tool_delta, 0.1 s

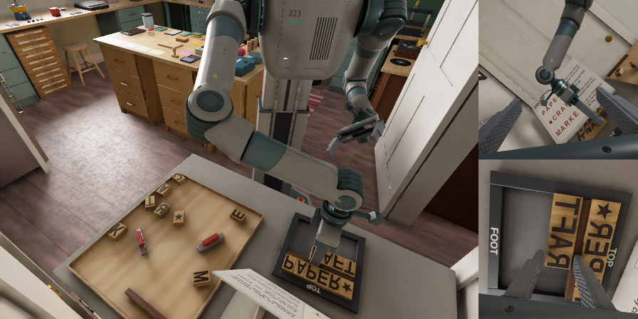R 233 655 357, 0 100 0, -43 0 -90, 51. L 352 471 608, -54 -15 -83, -67 67 32, 128. Base. Camera 1530, 1 66 75, 100 -2 0

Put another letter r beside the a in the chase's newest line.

R500501499500500500507 L500500500 B500500500
